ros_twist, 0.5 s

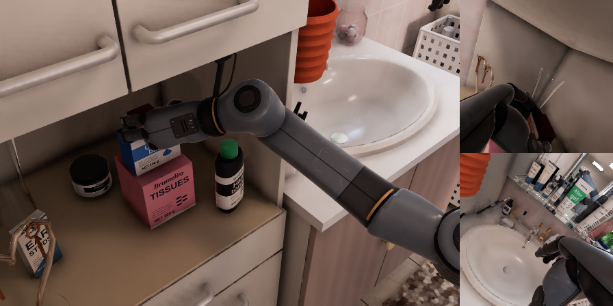R 475 54 338, 0 0 -100, 100 0 0, 96, tips 17 -13 122, 29 106 124, 6 107 125, -18 107 121. L 712 639 224, 89 -1 -45, -1 -100 0, 40, tips 17 -18 123, 26 -75 125, 6 -75 124, -14 -43 56. Camera 112 918 681, 60 -47 -64, -62 -78 -1

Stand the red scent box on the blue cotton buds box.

right_twist: {linear: {x: 0.000, y: 0.000, z: 0.000}, angular: {x: 0.00, y: 0.00, z: 0.00}}
right_gripper: {position: 0.096}
right_thumb: {thumb_x: 0.000, thumb_y: 0.000, thumb_z: 0.000}
right_index: {index_x: 0.000, index_y: 0.000, index_z: 0.000}
right_middle: {middle_x: 0.000, middle_y: 0.000, middle_z: 0.000}
right_ring: {ring_x: 0.000, ring_y: 0.000, ring_z: 0.000}
left_twist: {linear: {x: 0.000, y: 0.000, z: 0.000}, angular: {x: 0.00, y: 0.00, z: 0.00}}
left_gripper: {position: 0.043}
left_thumb: {thumb_x: -0.002, thumb_y: 0.022, thumb_z: 0.003}
left_index: {index_x: 0.000, index_y: -0.013, index_z: 0.001}
left_middle: {middle_x: 0.000, middle_y: -0.011, middle_z: 0.002}
left_ring: {ring_x: 0.000, ring_y: 0.000, ring_z: 0.000}
